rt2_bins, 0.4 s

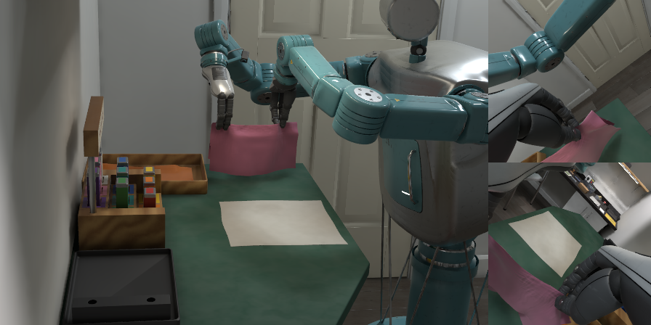R 601 -90 941, 0 1 -100, 9 100 1, 0, tips 18 38 122, 21 52 124, 5 45 125. L 452 -85 941, -1 1 -100, 1 100 1, 0, tips 16 -48 124, 21 -61 124, 5 -55 126. Base. Camera 1045 1520 1416, -28 -90 -32, -96 28 4

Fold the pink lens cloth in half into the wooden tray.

0 131 128 148 127 128 124 255 128 128 128 128 128 128 128 128 128 130 133 148 126 128 122 254 128 128 128 128 128 128 128 128 128 128 128 128
